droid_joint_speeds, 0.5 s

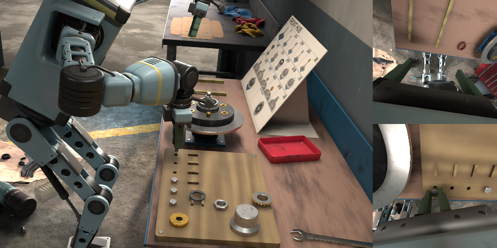R joints 102 81 -81 129 -97 86 -145, 374 -369 40, 1 0 -100, 23 -97 0, 18. L joints 132 56 -88 110 -57 95 -121, 419 226 209, -24 -27 -93, 5 -96 27, 110. Torso joints 381. Base. Camera 346 -1474 654, 4 89 -45, 100 -1 7

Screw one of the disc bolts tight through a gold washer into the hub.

[0.51, -0.42, 0.04, -0.18, 0.37, 0.38, -0.11, 1.00, 0.01, 0.00, 0.00, 0.00, 0.00, 0.00, 0.00, 0.00, -0.002, 0.000, 0.000, 0.000]
